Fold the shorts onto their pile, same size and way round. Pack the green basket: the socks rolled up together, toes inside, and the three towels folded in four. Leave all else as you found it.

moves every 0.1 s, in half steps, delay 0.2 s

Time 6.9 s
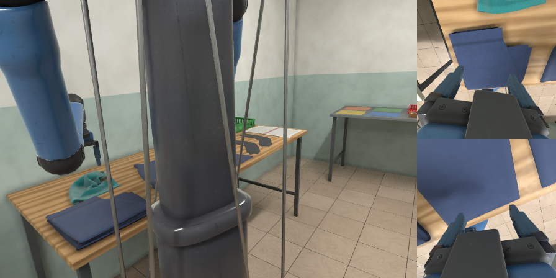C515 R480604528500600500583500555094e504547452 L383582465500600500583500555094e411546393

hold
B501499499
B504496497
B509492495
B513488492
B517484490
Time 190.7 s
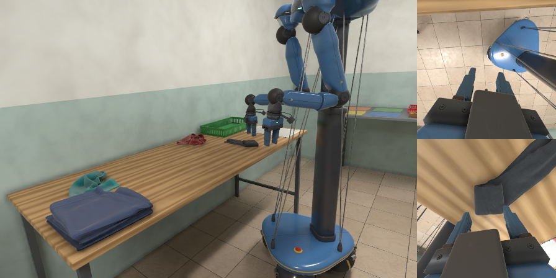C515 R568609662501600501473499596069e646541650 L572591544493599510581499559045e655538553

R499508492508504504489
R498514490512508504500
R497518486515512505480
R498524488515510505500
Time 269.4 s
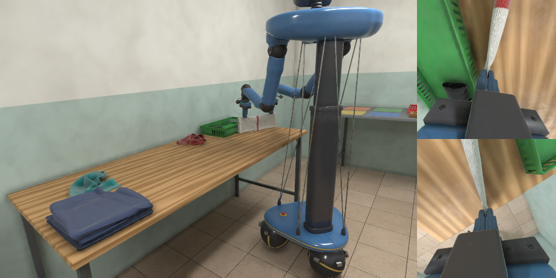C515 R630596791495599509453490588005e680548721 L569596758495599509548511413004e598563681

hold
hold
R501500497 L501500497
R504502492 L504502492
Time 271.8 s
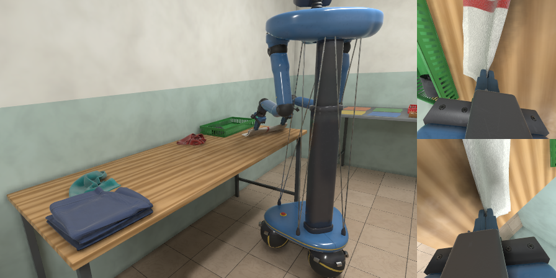C515 R648616758478589541458454578005e714567675 L587616725478589541542546422004e613561622

R516528473516500509500 L513528472516500509500
R512526476514500508500 L512524476514500508500
R510522481511500507500 L510520481511500507500
R508514486508500504500 L506516487508500505500
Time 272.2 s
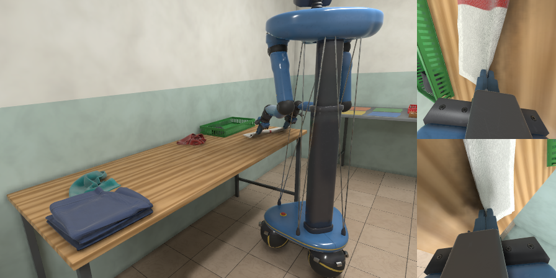C515 R651622753473582550461443572005e721566668 L590622720473582550539557428004e610557614

R504508492505500502500 L504510492505500502500
L503504497503500501500
R502502499
hold
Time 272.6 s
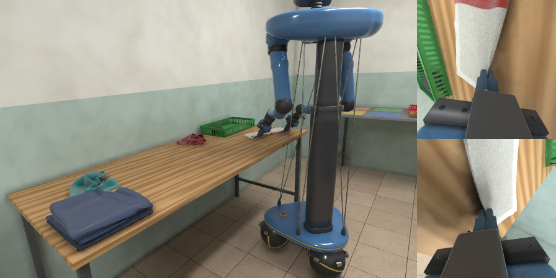C515 R652625750470579554463438569005e726565664 L591625717471579554538562431004e606554609

hold
hold
hold
L498500501
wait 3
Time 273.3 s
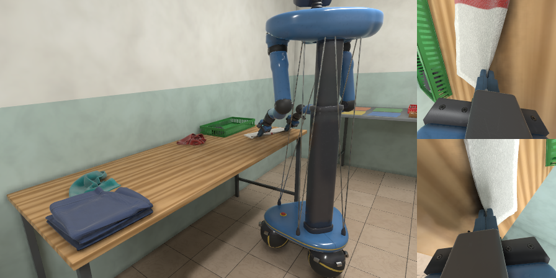C515 R652625750471579554463439569005e726565664 L591625718471579554538562431004e606554609

R499498503500500500504 L496498501500500500510
R498498505500500500518 L495498504500500500519
R498498505 L498496505
R499494503500500500521 L499492503500500500520
R502484493 L504482492
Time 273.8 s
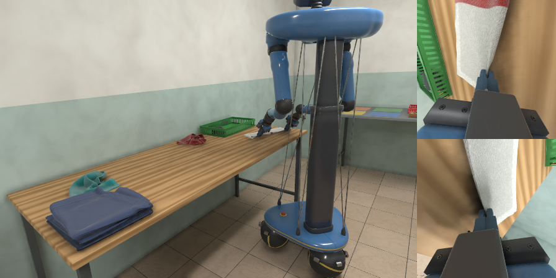C515 R652624751471579554463439569005e725565664 L591625718471579554538561431006e607555610

R507472485 L509474484
R511466479 L511468479
R515466477500500500504 L509464484500498500504
R515470484497502499500 L505466492499492498500
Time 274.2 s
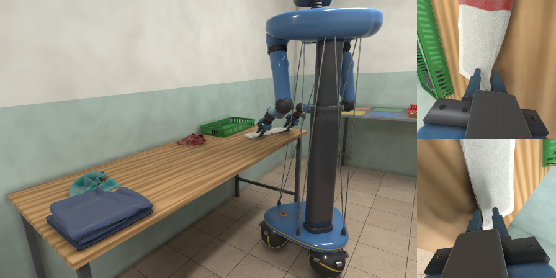C515 R653620749470579554463439570026e728565662 L592620716471579554538561431026e604553606

R514474491493504498503 L503472501498486494503
R511478496488506496500 L503474507497480491500
R510478498483506496503 L504474511496474489503
R510480498483506496500 L504478511495470487500
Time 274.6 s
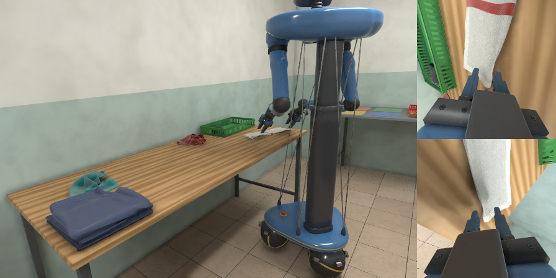C515 R656614746472581552464442572033e729564660 L593613715469580551545559433033e601553607

R512482498483508496503 L504480511496468484503
R513484500483508496500 L506480511496468484500
R513484500486508497500 L507482512496470484503
R512486498488508496500 L507488514495472487500
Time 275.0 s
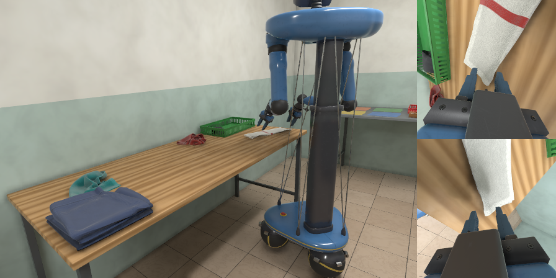C515 R659609745478588542466453581039e725565663 L594608717468585541565552445039e601557615

R514488497489506498503 L507490514496474489500
R516488498490504497500 L509492514498476488500
R517488500492504496500 L509492514498476488505
R517490500492506496500 L509490514498476490500
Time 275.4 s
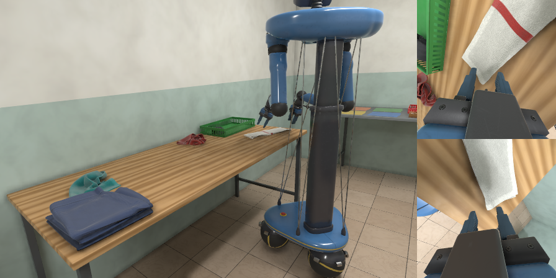C515 R662606745482592535469461587042e723566664 L596605720469589532580543459042e603561623

R518490502490506497500 L512492515498476490503
R518490504490506497500 L513492519498476488500
R518490504493504498503 L514492520498476488503
R518490504493504498500 L514492520498476488500
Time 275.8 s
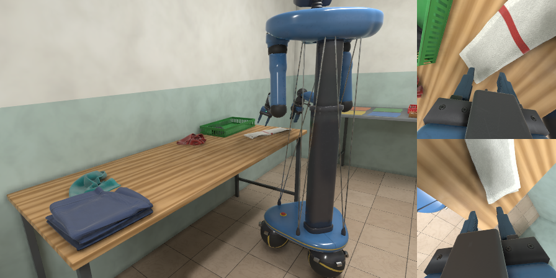C515 R665604745485594529472468590042e721566666 L598604723471592525590535474050e604564632

R521490505492506496500 L516494520498476488503
R521490505492506496500 L516494520498476490500
R522492507493504498500 L517494522500474489503
R524492508493504498500 L517494523500474487500
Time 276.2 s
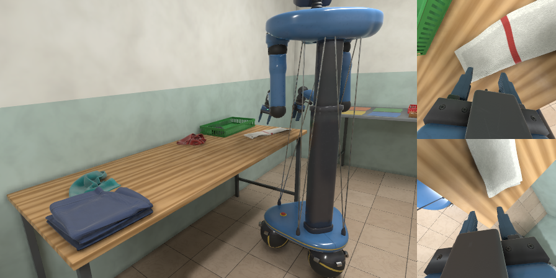C515 R669602746488596525474473593045e719566667 L601602727475595519596527489056e605565639

R524492508493504498500 L518496525500476487500
R524494508495504498500 L521496527500474487500
R524494508495504498503 L521496527500474487505
R525494510495504498500 L521494528500474489500
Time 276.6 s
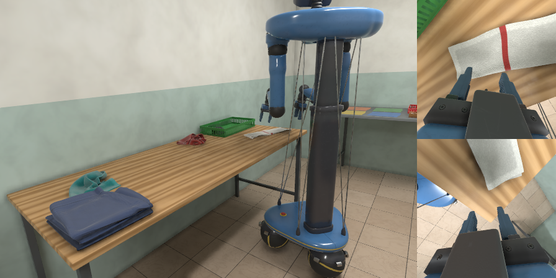C515 R675600748490598520477479595045e717567669 L605601733481597514598517511059e607567650

R526496512495504498504 L523496528500474489503
R526496512495504498500 L523498528500474487500
R528496511497504497505 L523498528500474487500
R525498510 L521498527500478489500
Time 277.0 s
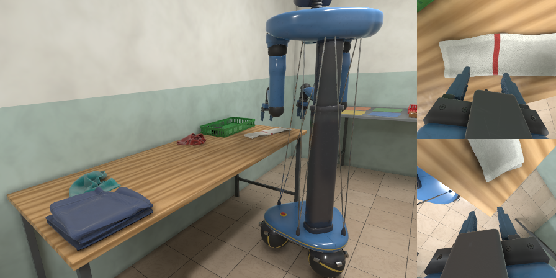C515 R681599750492598516480483596049e715567672 L610600740487599511595509530067e608567659

R521500509497502499500 L518498521501482491503
R513500506 L512498515500486496500
R508498504 L508498510500492496500
hold
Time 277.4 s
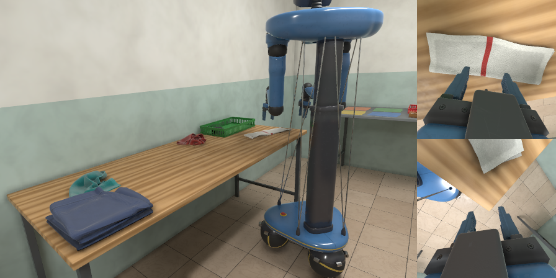C515 R686599753493599514482485597050e714567673 L615600745493599509589502546070e609566664

hold
R500500500
L500500500
L500502500
L500506500
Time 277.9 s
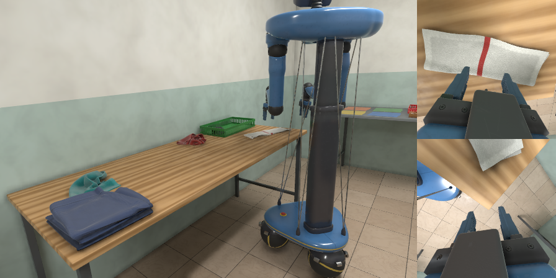C515 R686599753493599514482485597050e714567673 L615600746494599509588501548070e609566665

L501512497497500499500
L501522497495498498500
L501528497494498496500
L501534497494500496500
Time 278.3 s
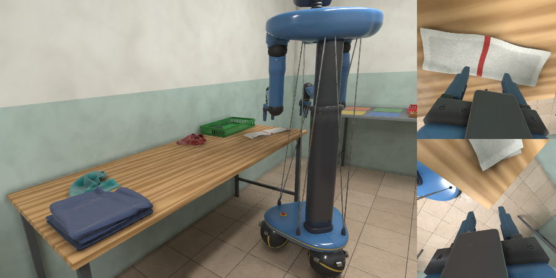C515 R687599753493599514482485597050e714567673 L615602745495600508588501548070e609566665

L501540497494500496500
L503542497494500496500
L503542497494500496500
L501540497
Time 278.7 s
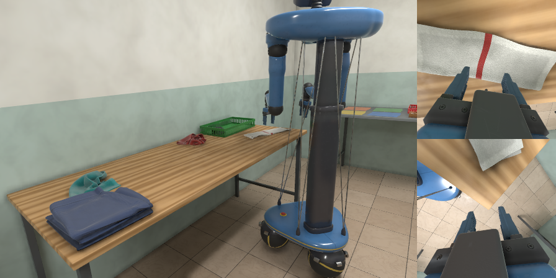C515 R686599753493599514482485597050e714567673 L616612745499600503588500548070e608566665

L500540500497498499500
L500540500
L500540500
L500534500
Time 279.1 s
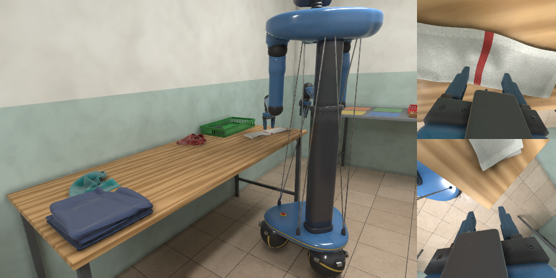C515 R686599753493599514482485597050e714567673 L616621745500600500587500549070e608566665

L500528500
L500520500
L500512500
hold
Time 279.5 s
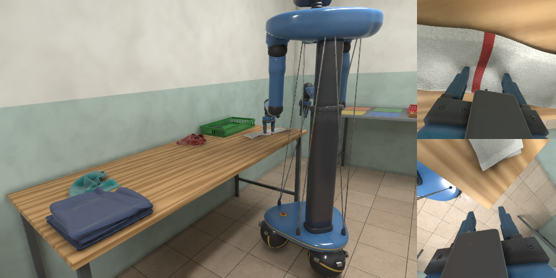C515 R686599753493599514482485597050e714567673 L616627745500600500587500549070e608566665

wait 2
L502508499500500500490
L503508501500500500490
L504506500500502500490
L504508500500500500490
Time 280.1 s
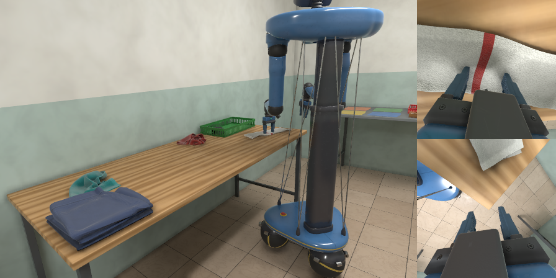C515 R686599753493599514482485597050e714567673 L616627745500600501587500549070e608566665

L504508500497500499490
L504506500497500499490
L503508501500500500490
L502508499500500500490
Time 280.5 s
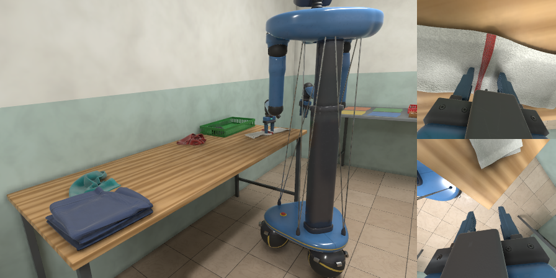C515 R687599753493599514482485597050e714567673 L617627745500600500587500549047e609566666

L502506499500500500490
L504508500498500501490
L504508500498500501490
L504508500500500500490
